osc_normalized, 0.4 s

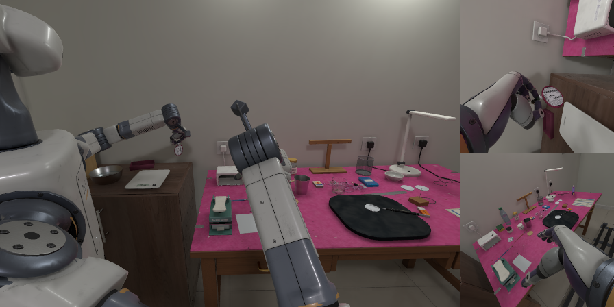R 505 -63 307, 10 74 -67, 99 -12 2, 96, tips 15 -12 123, 21 106 124, 4 106 125, -13 107 122, -28 104 102. L 498 592 234, -26 53 -81, -90 -44 0, 0, tips 17 -35 106, 19 -56 107, 7 -43 67, -10 -42 60, -21 -41 55. Base. Camera 167 -474 533, 50 81 -32, 85 -53 -3

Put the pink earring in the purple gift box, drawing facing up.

[0.000, 0.000, 0.000, 0.000, 0.000, 0.000, -1.00, 0.000, 0.000, 0.000, 0.000, 0.000, 0.000, 0.000, 0.000, 0.000, 0.000, 0.000, 0.000, 0.000, 0.000, 0.000, 0.000, 0.000, 0.000, 0.000, 0.000, 0.000, 1.00, 0.000, 0.000, 0.000, 0.000, 0.000, 0.000, 0.000, 0.000, 0.000, 0.000, 0.000, 0.000, 0.000, 0.000, 0.000, 0.009, -0.005, -0.003]
